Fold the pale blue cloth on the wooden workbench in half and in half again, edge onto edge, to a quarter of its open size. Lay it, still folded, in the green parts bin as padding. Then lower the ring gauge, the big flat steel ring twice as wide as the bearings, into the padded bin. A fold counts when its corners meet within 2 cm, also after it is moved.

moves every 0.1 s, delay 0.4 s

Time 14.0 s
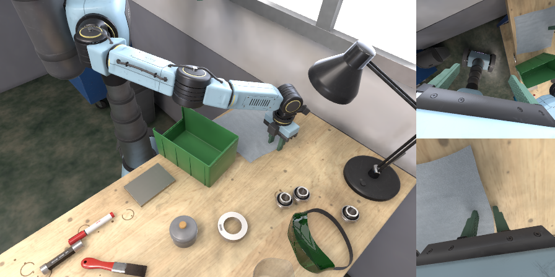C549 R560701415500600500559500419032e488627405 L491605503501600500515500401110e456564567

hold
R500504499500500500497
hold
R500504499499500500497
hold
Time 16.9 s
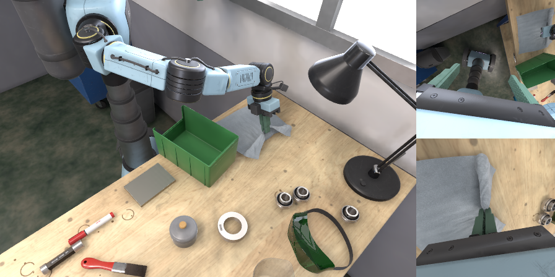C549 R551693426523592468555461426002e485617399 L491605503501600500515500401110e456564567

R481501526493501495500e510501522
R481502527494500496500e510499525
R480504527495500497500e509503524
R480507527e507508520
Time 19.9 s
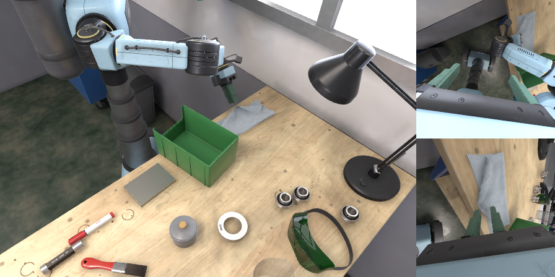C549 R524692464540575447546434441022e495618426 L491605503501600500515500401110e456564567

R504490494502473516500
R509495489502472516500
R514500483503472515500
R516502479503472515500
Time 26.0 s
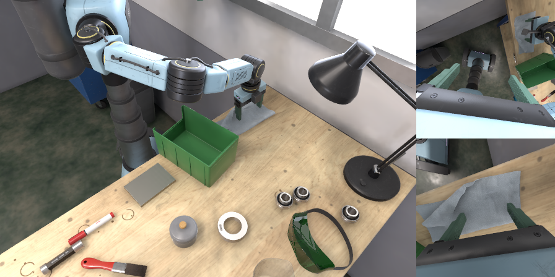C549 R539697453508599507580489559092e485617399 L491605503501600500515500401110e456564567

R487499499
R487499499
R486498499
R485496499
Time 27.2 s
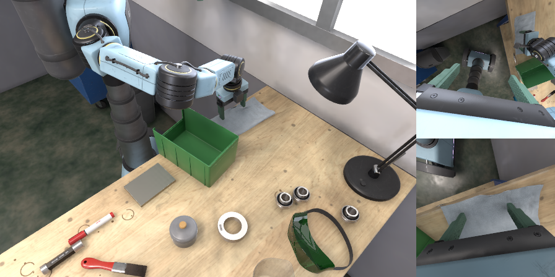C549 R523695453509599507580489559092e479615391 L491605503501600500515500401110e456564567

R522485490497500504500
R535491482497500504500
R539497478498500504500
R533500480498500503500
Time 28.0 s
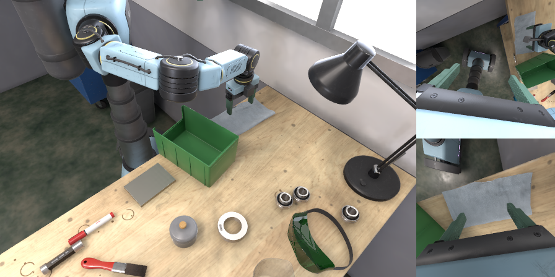C549 R531687448501600502581498559092e481612394 L491605503501600500515500401110e456564567

R500500500500500500500
hold
R499501499
R495505493
R490510487
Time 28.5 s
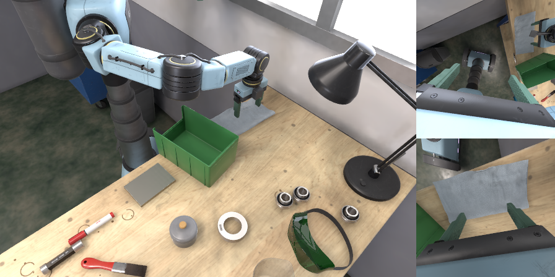C549 R536687446500600501581499559092e483613396 L491605503501600500515500401110e456564567

R487514481e490503485
R486517480e489503485
R490519486
R496519492499500501500
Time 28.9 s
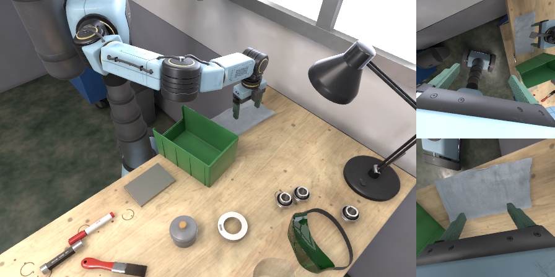C549 R535688444500600501581500559092e482613395 L491605503501600500515500401110e456564567

R500514497
R500510498
R503505496
R505502493
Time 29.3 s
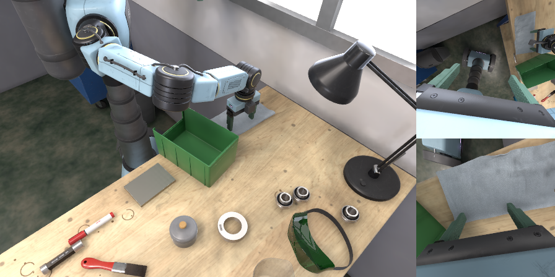C549 R530696437500600500581500559092e478615389 L491605503501600500515500401110e456564567

R506500492
R506500492
R506500492
R506500492
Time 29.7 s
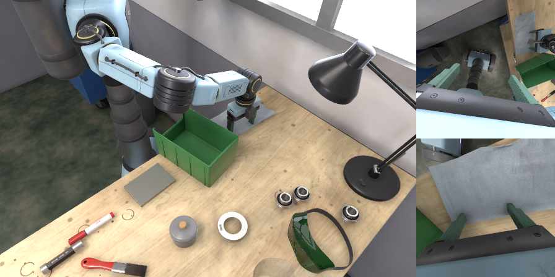C549 R531700435499600500581501559092e478617390 L491605503501600500515500401110e456564567

R504500494
hold
hold
hold
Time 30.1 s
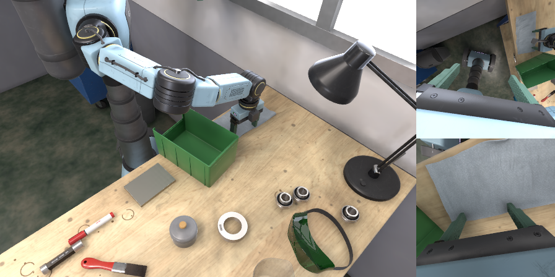C549 R533700431499600500581501559092e478618389 L491605503501600500515500401110e456564567

R500493501500500499500
R501486502
R501484508
R502487515500501500500
R504489522
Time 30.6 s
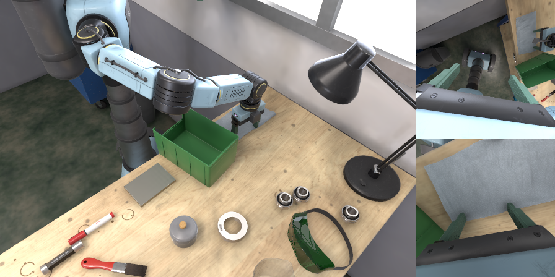C549 R534700430499600500581501559092e478618389 L491605503501600500515500401110e456564567

R505490526
R504492523
R503494517
R501497509
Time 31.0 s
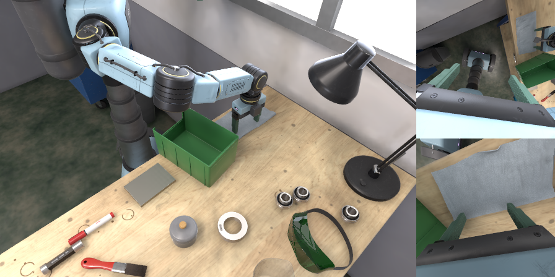C549 R534694433500600500581500559092e478616390 L491605503501600500515500401110e456564567

hold
R500500500
hold
R500501499
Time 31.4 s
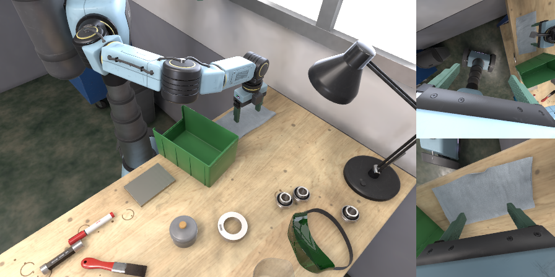C549 R536690444500600500581500558092e483614396 L491605503501600500515500401110e456564567

R496503492500499500500e495499493
R491506483500497500500e490499486
R487508476501496500500e486500481
R486509474501496500500
R490512480
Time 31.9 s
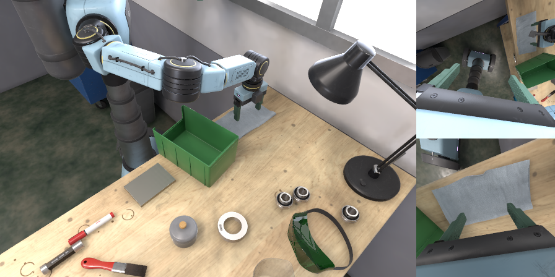C549 R536690444500600500581500558092e483614396 L491605503501600500515500401110e456564567

R496515488500499501500
R499513494
R501509497
R502505496
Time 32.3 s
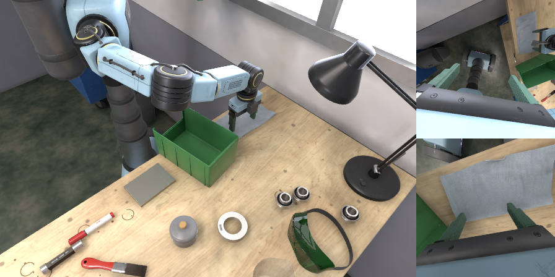C549 R531694434501600501578499563092e477614388 L491605503501600500515500401110e456565567

R504502495
R504500494
R504500494
R504500494
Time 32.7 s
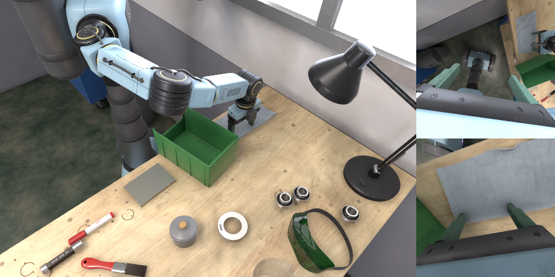C549 R530698431500600501578500563092e476617387 L491605503501600500515500401110e456564567

R504500495
R503500497
hold
hold
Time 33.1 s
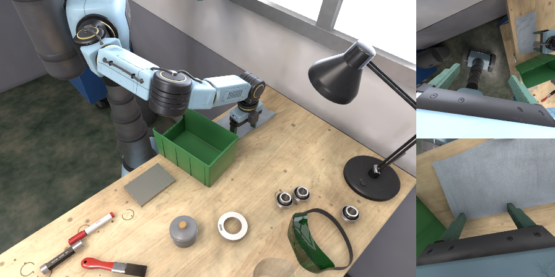C549 R532699428500600501578500563092e476617387 L491605503501600500515500401110e456564567

R499492502500500499497
R499485506
R501486516499499500500
R501492526
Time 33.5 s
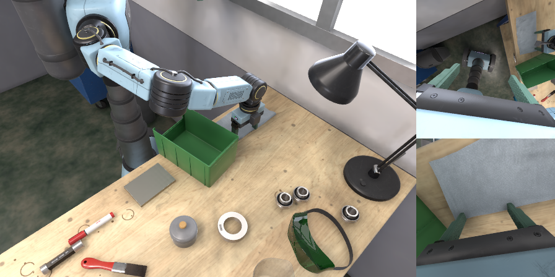C549 R533699427500600501578500563092e476618387 L491605503501600500515500401110e456564567

R502499534500499500500
R502505537500498500500
R502512526
R501515512
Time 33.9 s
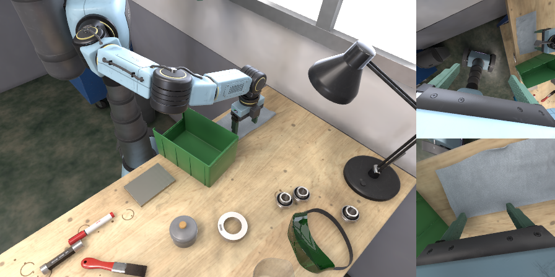C549 R533694432500600500577500564089e477616388 L491605503501600500515500401110e456564567

R500514503
R500511500e502502503
R500506500
hold
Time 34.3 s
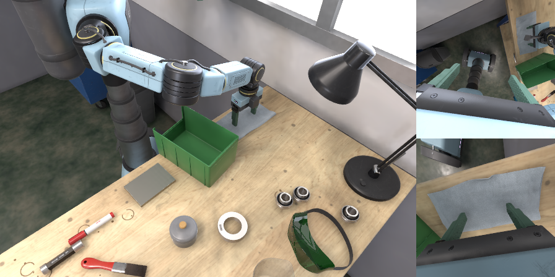C549 R534697445500600500576500565089e483617396 L491605503501600500515500401110e456564567

hold
hold
R499503499500501501500
R500503498499506501500
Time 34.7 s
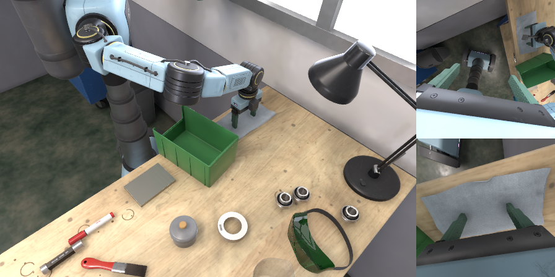C549 R534700446501600500576499565089e484618397 L491605503501600500515500401110e456564567

R501503496499512501500
R502503495499516501500
R502503494499518501500
R502503494499518501500
R502503494499519501500
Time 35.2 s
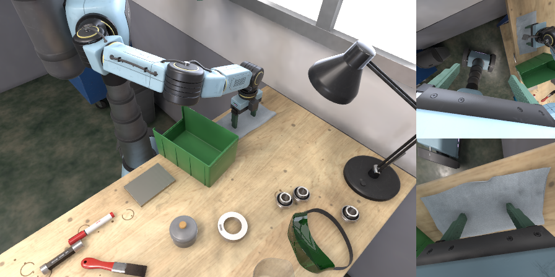C549 R534700445501600501577499564089e484618397 L491605503501600500515500401110e456564567

R502503494499519501500
R502503494500518501500
R501503495500518501500
R501503496499518501500
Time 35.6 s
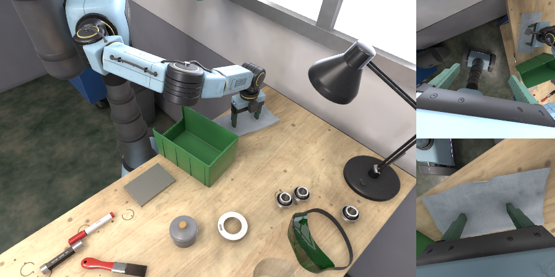C549 R535700444501600500591499541089e484618397 L491605503501600500515500401110e456564567

R500503497499518502500
R500503498499519502500
R500504498499519501500
R499504497499518501500
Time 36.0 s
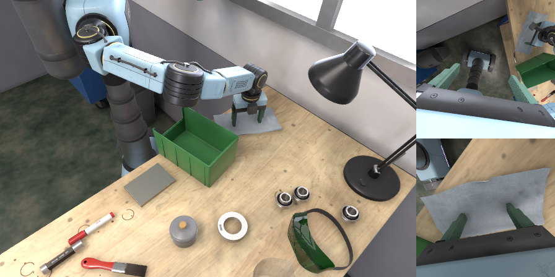C549 R536700442501600501599499515089e483619397 L491605503501600500515500401110e456564567

R498503497500518501500
R498503498500518501500
R498503500499518501500
R497503501499518502500
